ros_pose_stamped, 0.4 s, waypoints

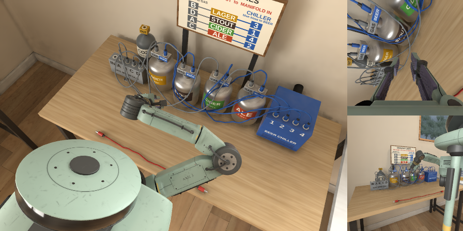R 610 102 999, 66 1 -75, -66 -47 -59, 28. Base. Camera 65 -249 1950, 47 23 -85, 46 -89 1
pose: {position: {x: 0.6097, y: 0.1023, z: 0.9986}, orientation: {x: -0.802, y: 0.481, z: -0.300, w: 0.186}}
gripper: {position: 0.0284}
base: {forward: 0.0000, left: 0.0000, turn_left: 0.000}

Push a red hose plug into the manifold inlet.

pose: {position: {x: 0.5186, y: 0.2239, z: 0.9627}, orientation: {x: -0.794, y: 0.567, z: -0.111, w: 0.188}}
